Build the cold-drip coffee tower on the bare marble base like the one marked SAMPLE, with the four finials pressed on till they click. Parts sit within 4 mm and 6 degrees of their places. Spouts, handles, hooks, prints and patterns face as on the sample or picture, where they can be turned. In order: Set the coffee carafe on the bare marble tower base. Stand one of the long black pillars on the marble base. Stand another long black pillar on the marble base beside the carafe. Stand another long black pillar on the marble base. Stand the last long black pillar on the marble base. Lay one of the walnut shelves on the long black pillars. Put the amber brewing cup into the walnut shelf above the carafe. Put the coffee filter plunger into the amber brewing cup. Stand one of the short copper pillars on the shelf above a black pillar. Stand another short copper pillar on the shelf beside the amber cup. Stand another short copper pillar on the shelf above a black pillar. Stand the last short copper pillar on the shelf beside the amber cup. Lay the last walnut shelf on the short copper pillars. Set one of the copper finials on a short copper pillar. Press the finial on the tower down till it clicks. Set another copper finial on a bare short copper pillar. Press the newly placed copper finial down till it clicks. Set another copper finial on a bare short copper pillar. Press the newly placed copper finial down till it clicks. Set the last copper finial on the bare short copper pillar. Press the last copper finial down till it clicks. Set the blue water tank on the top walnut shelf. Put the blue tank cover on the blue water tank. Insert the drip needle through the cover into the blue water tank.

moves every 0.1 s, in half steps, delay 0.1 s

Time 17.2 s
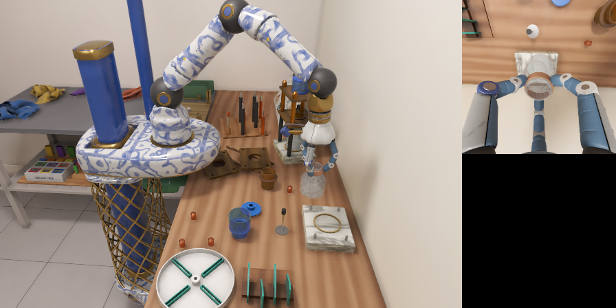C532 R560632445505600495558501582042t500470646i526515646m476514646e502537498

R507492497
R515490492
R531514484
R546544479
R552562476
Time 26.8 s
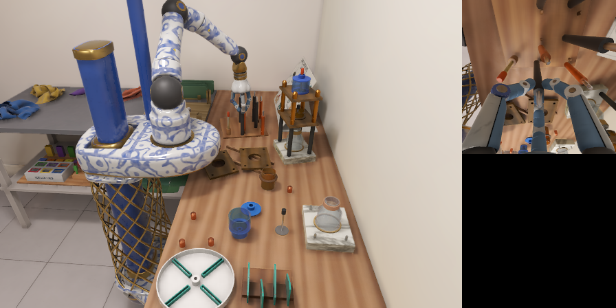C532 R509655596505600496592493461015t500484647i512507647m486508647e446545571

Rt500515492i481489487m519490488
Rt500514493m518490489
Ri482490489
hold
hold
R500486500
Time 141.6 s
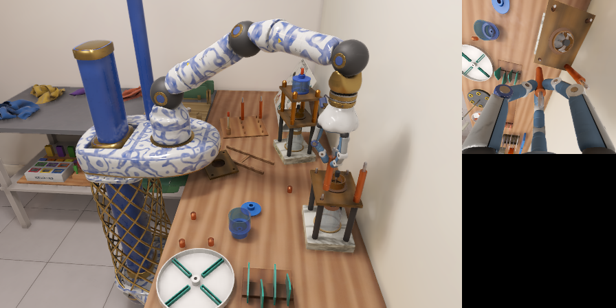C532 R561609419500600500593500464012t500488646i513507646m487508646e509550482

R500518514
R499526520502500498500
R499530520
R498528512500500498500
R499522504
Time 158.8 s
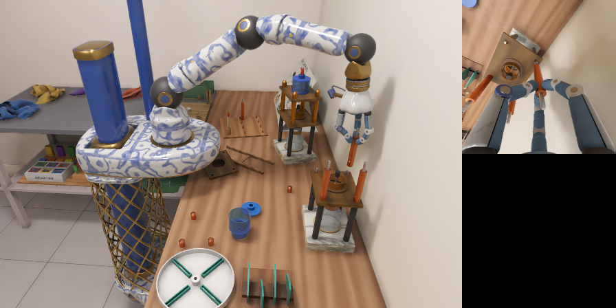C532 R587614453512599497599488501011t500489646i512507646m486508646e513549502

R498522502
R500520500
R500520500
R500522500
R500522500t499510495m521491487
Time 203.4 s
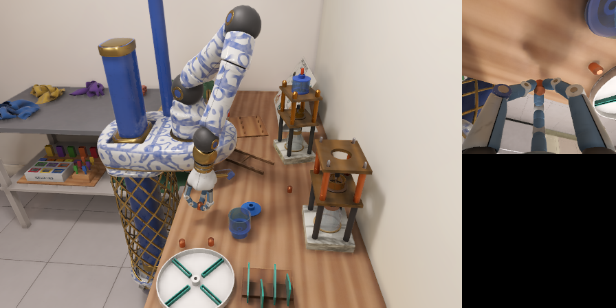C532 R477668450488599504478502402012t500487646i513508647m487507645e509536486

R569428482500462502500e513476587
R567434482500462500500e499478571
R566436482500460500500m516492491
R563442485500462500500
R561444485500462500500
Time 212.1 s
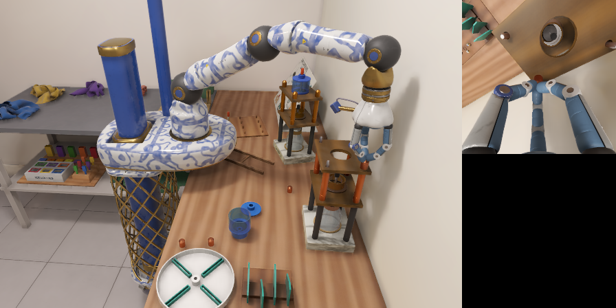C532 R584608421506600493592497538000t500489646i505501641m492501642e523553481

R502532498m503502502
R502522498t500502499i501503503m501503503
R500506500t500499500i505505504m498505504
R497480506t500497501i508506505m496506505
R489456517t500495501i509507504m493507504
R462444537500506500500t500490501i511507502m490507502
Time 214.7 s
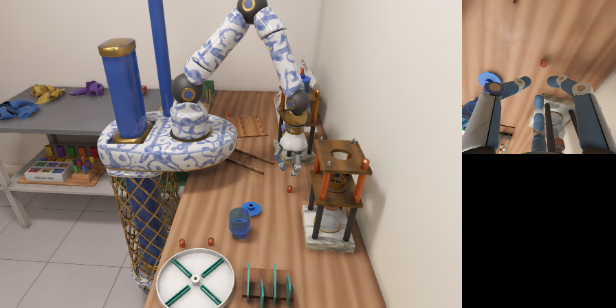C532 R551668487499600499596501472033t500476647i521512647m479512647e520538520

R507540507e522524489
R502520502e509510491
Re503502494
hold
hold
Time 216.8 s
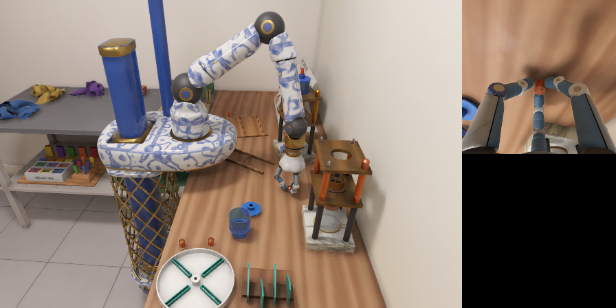C532 R552685489500600500596500472019t500483647i515509647m484509647e528548513

Rt500505500i495497500m505498500
Rt500505500m502498500
Rt500503498i494497497m505497497
Rt500509495i487492492m513493493
Rt500514492i481488487m519489488
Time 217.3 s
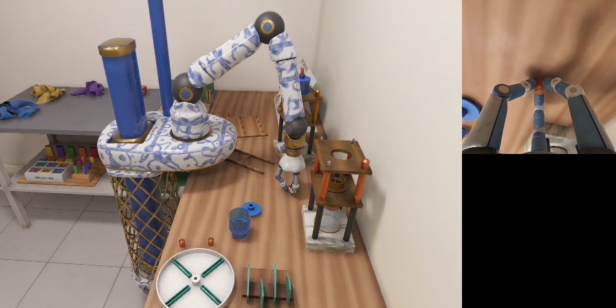C532 R552685489500600500596500472014t500486646i513507647m486508647e528548513

Rt500514492i481489487m519490488
hold
Rm518491489
hold
hold
R498488500
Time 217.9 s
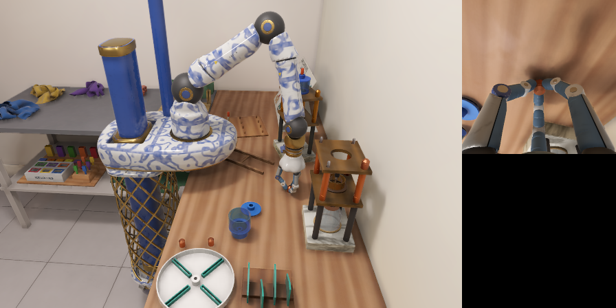C532 R552685489500600500596500472012t500487646i512507647m487507646e528548513

R497472495
R486450486
R476434474500498500500
R466422460500494500500
R461416452500490500500e444446495
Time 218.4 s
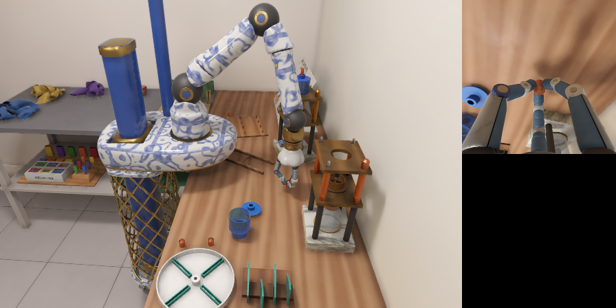C532 R548673484500600500596500473012t500487646i512507647m487507646e519538513

R462414446500490502500
R466414442500488502500
R473414439500488502500t500513493m518492489
R481414438500488502500
R489412438500486502500
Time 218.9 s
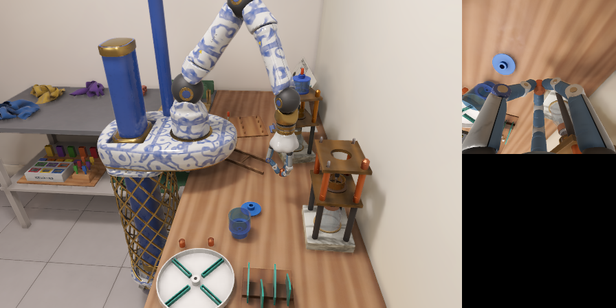C532 R539647468501600500599499485012t500487646i513507647m487507646e504526511

R498414437500486502500
R506414434500486502500
R516414436500486502500
R524416435500486502500
R532420436500486500500
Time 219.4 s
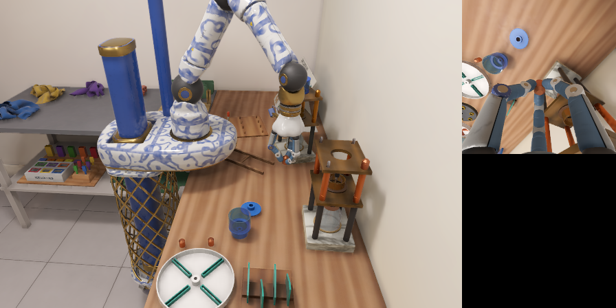C532 R541627452500600500600500496012t500487646i513507647m488507646e498523506

R542424436498486500500e527518480
R548430437498488500500
R556434436500488500500
R561440434500488500500
R559454434500490500500
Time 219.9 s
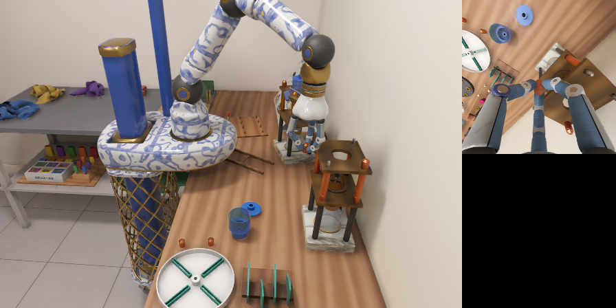C532 R554605433500600500600500509012t500487646i513507647m488507646e507530497

R552470439500492500500
R536486449498494500500
R521500467
R508504485
Ri480489487m518493490
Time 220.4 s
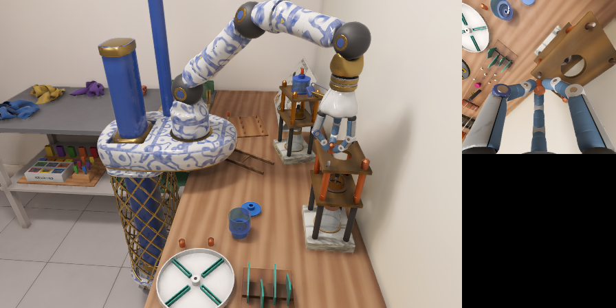C532 R562601422499600499599501513012t500487646i513507647m488507646e514539487

hold
hold
hold
R498512502502500498500
R498524502506500499500
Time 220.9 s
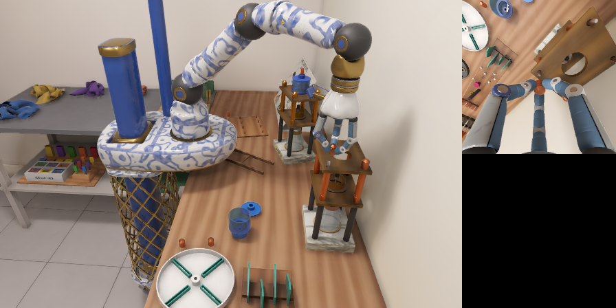C532 R562602422500600499599500513012t500487646i513507647m488508646e513539487

R498528502
R500530502
R499526504
R500522500
R498520500
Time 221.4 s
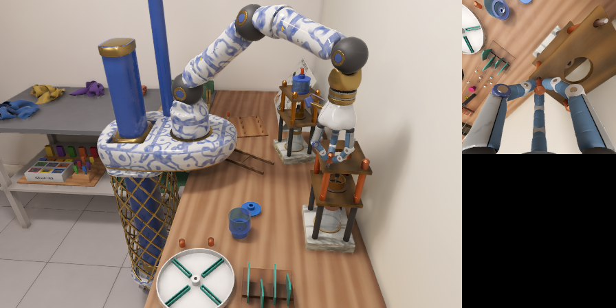C532 R562609423500600502599500513012t500487646i513507647m488508646e514540487

R498518500
R500510500
hold
R500504498502500500500
R500504500
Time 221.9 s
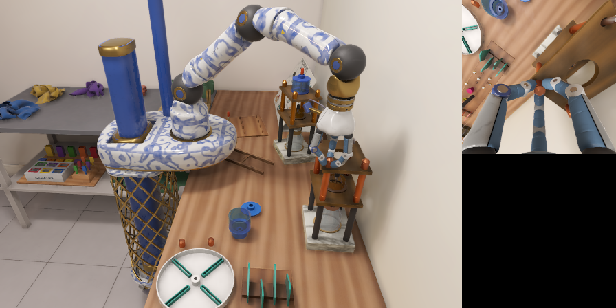C532 R562612423500600502599499513012t500487645i513507647m488508646e514540486

hold
Rt500509496i484492491m513494493
Rt500503498i494497497m505498498
Rt500499500i501500500m499500500
Rt500499500i501500500m499501500
Rt500498500i501501500m499501500
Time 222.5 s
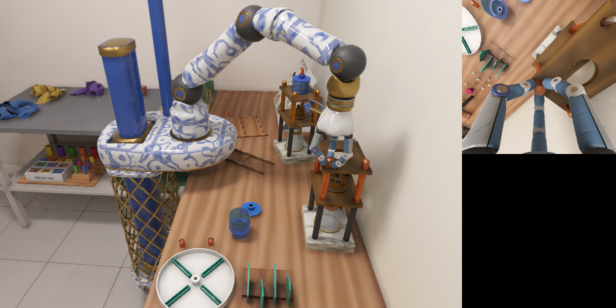C532 R562612423500600503599499513016t500485646i515508647m486508646e515541486

Rt500498500i501501500m498501500
Rt500496500i503502500m497502500
Rt500497500
hold
Rt500498500m499500500
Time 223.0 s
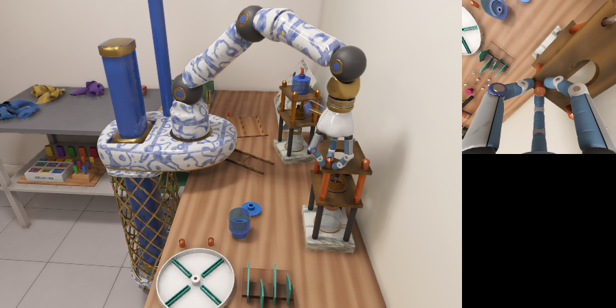C532 R562613423500600503599499513023t500481646i518510647m483510646e515541486

R500498500t500498501
R500488500498500500500m499500501
R500478500496500499500m499500500
R500472500
R500474500498500502500
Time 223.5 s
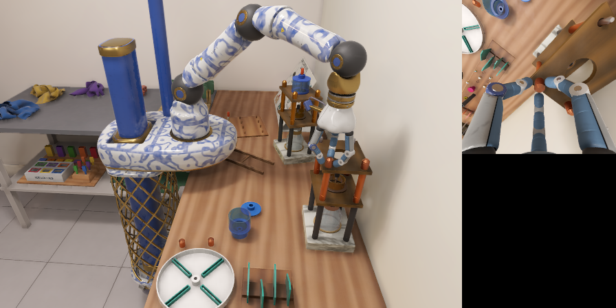C532 R562609423500600501599499513025t500479647i518510647m482510646e514539487

R500486500498500502500
hold
hold
Rt500503500i496499500m502499501
Rt500505500i494497500m504498501
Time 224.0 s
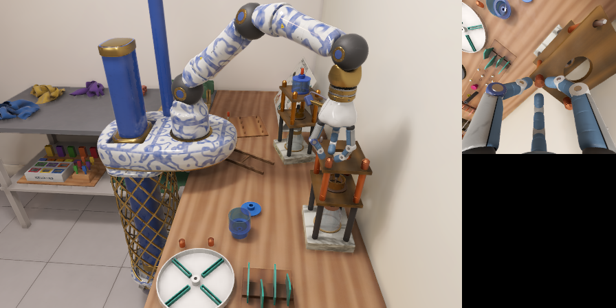C532 R562607423500600500599500513024t500480647i518510647m482510646e514539487

Rt500505500m504498500
Rt500505500i495497500m505497500
Rt500505498i493496497m507496497
Rt500517491i478487485m522487486
Rt500503498i495497497m505497497
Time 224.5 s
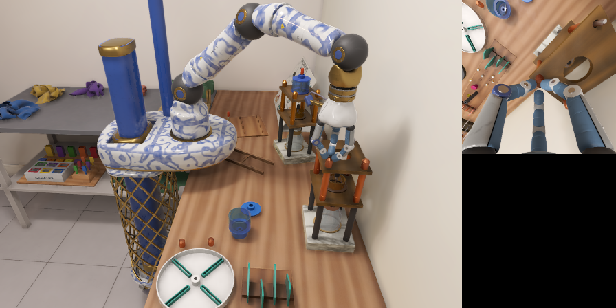C532 R562607423500600500599500513000t500492644i505502643m494503643e514539487

R500506500t500506497i492496495m508496495
R500512500t500500501i499500500m501501500
R500518500t500498501i501501501m499502501
R500526500
R500532498t500502499i498500500m503499499
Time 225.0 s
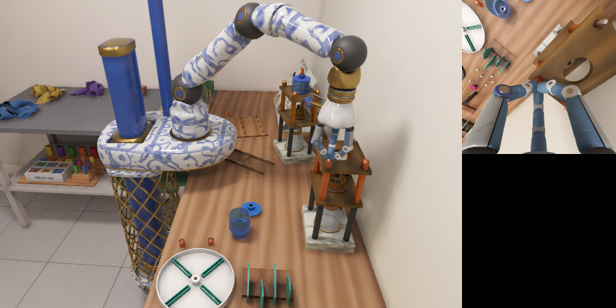C532 R562608423500600499599500513002t500488645i504501641m490504644e514539488

R500534498i499501502e512510504
R500534498
hold
hold
R502520498t500503499i501502503m505499499
R500504500t500500501i504504505m502501501
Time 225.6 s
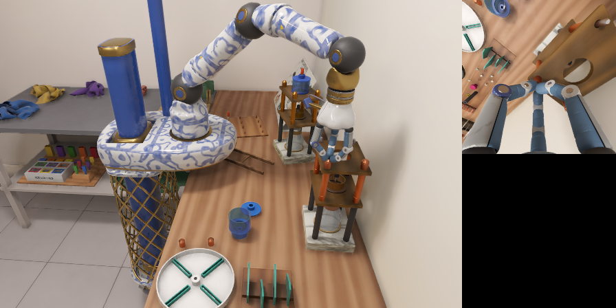C532 R562608423501600499599500513002t500488645i504501641m490504644e514539488

R492486499t500497501i508506506m498502502
R478472499t500494501i511508505m495504501
R452486499500508500500t500489501i515509503m490506501
R427512501500518500500t500490501m490506501
R413534499500528500500
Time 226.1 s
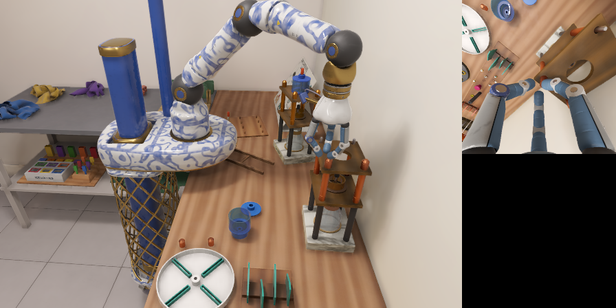C532 R552607423500600500600500507026t500478647i518511647m482510646e509534491

R409542498500534500500
R413546499500538500500
R419544500500540500500
R425544499500538500500e491492507
R427542499500538502500
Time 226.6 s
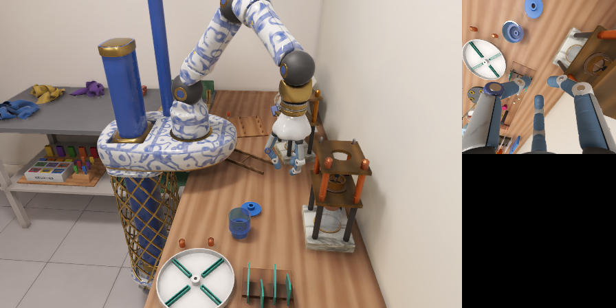C532 R532618422501600500597499476033t500476647i521512647m478512647e502528494

R431542500500538502500
R436542498500538500500
R438540499500538500500
R437540501500538500500
R437540501500538500500
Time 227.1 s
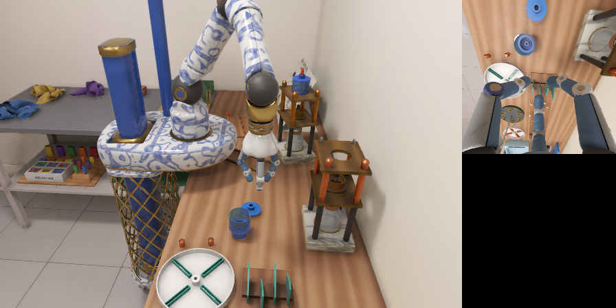C532 R514629422500600500583500444033t500476647i521512647m478512647e501528492

R438542499500538502500
R439542499500538502500
R439542499500536500500
R439542499500538500500
R439544499500538500500e508518473
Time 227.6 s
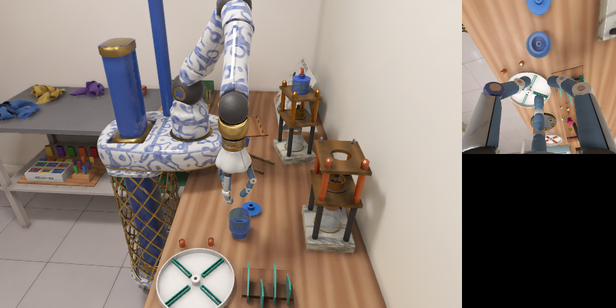C532 R497641422500600500558500418033t500476647i521512647m478512647e501530486

R439546501500538500500
R435546500500538500500
R433548500498538502500
R431554500498538502500
R429558499500538500500
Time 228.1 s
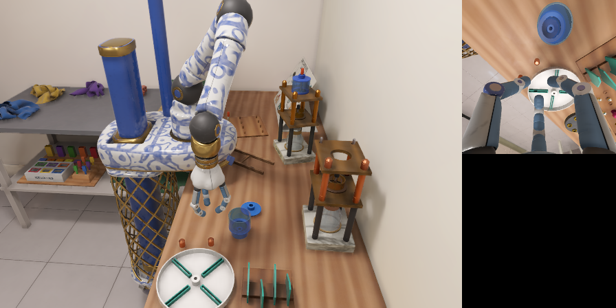C532 R480654422500600500525500403033t500476647i521512647m478512647e501536475

R429560499500536500500
R431562502500534500500e483538439
R437562502500530500500e481540440
R453550501498520500500
R474530500498510500500
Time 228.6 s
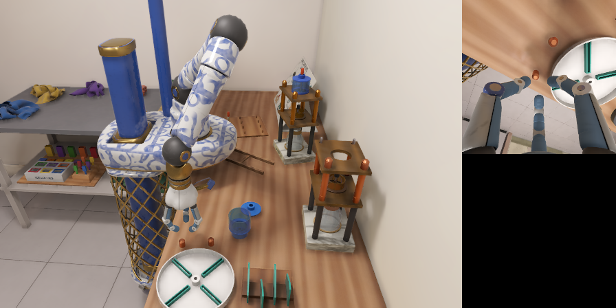C532 R462671422500600501494501400033t500476647i521512647m478512647e495546460

R488514500500506500500
hold
hold
hold
hold
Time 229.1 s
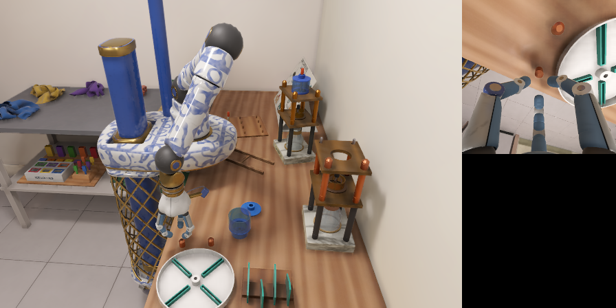C532 R460673422500600500490500401033t500476647i521512647m478512647e494547458

R504510503
R507524505
R508540503
R506548503
R502540502
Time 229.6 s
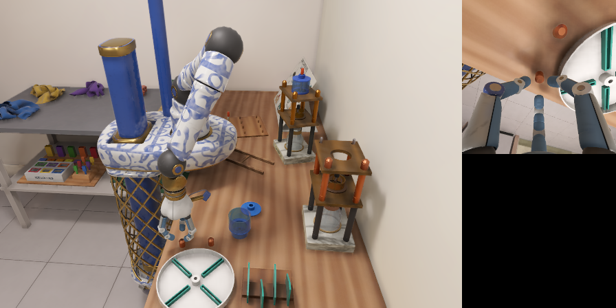C532 R461680422500600500490500401033t500476647i521512647m478512647e494551454

R502526500
R500514500
hold
hold
hold
